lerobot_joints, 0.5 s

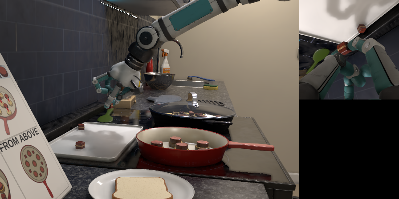R joints 10 55 64 -2 28 3, 871 -150 98, 54 -12 -84, 82 -17 55, 39, tips 0 28 100, 12 -7 146, 16 22 108, -16 22 108, -19 -6 148. Torso joints 751. Base. Camera 562 963 282, 15 -98 -15, -99 -16 4
{"j1.pos": 10.2, "j2.pos": 55.2, "j3.pos": 63.8, "j4.pos": -2.5, "j5.pos": 27.7, "j6.pos": 3.5, "grip.pos": 25, "thumb_x.pos": 0.0, "thumb_y.pos": 28.2, "thumb_z.pos": 100.2, "index_x.pos": 11.6, "index_y.pos": -6.5, "index_z.pos": 146.4, "middle_x.pos": 16.1, "middle_y.pos": 22.0, "middle_z.pos": 108.1, "ring_x.pos": -16.0, "ring_y.pos": 22.0, "ring_z.pos": 108.1, "little_x.pos": -18.5, "little_y.pos": -5.5, "little_z.pos": 148.5, "t1.pos": 751.0, "forward.pos": 0.0, "left.pos": 0.0, "turn_left.pos": 0.0}

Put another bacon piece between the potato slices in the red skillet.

{"j1.pos": 6.7, "j2.pos": 40.9, "j3.pos": 86.6, "j4.pos": -1.0, "j5.pos": 28.6, "j6.pos": 1.9, "grip.pos": 25, "thumb_x.pos": 0.0, "thumb_y.pos": 28.1, "thumb_z.pos": 100.3, "index_x.pos": 4.6, "index_y.pos": -5.8, "index_z.pos": 142.7, "middle_x.pos": 16.1, "middle_y.pos": 22.0, "middle_z.pos": 108.1, "ring_x.pos": -16.0, "ring_y.pos": 22.0, "ring_z.pos": 108.1, "little_x.pos": -11.2, "little_y.pos": -5.6, "little_z.pos": 145.4, "t1.pos": 751.0, "forward.pos": 0.0, "left.pos": 0.0, "turn_left.pos": 0.0}
